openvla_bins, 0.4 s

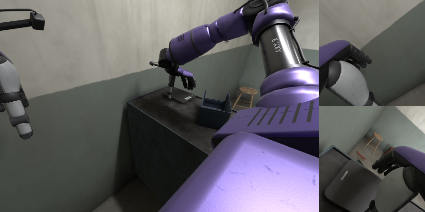R 150 -112 1069, 8 81 58, 71 -45 53, 168, tips 27 -21 215, 37 185 217, 7 185 218, -22 185 212, -49 182 179. L -418 26 419, -1 86 51, 69 38 -61, 168, tips 26 19 216, 37 -182 218, 7 -183 219, -22 -184 213, -49 -181 180. Camera 498, 1 -86 -51

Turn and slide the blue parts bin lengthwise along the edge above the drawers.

129 115 112 127 132 133 255 128 124 126 128 130 127 128 131 126 128 132 126 128 131 125 128 128 128 128 128 128 255 128 128 128 128 128 128 128 128 128 128 128 128 128 128 128
